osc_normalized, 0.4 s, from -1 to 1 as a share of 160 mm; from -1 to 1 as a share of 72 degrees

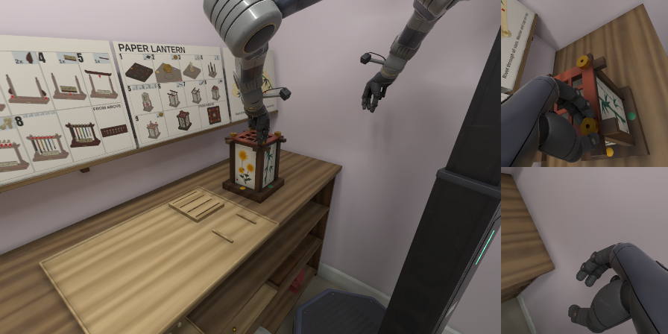R 303 -198 327, 0 0 -100, 83 -56 0, 34, tips 15 23 125, 24 71 126, 6 71 125, -10 40 67, -21 39 60. L 410 223 231, -1 1 -100, -64 77 1, 17, tips 16 -30 124, 24 -62 125, 6 -62 125, -9 -40 59, -21 -40 53. Base. Camera -255 693 498, 76 -49 -41, -53 -85 3

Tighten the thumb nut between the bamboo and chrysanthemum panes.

[0.000, 0.000, 0.000, 0.000, 0.000, 0.000, 0.30, 0.000, 0.000, 0.000, 0.000, 0.000, 0.000, 0.000, 0.000, 0.000, 0.000, 0.000, 0.000, 0.000, 0.000, 0.000, 0.003, -0.004, 0.005, -0.003, 0.000, -0.513, 0.96, 0.001, -0.030, -0.012, -0.005, 0.012, -0.004, 0.000, 0.012, -0.010, -0.003, -0.005, -0.007, -0.002, -0.006, -0.006, 0.000, 0.000, 0.000]
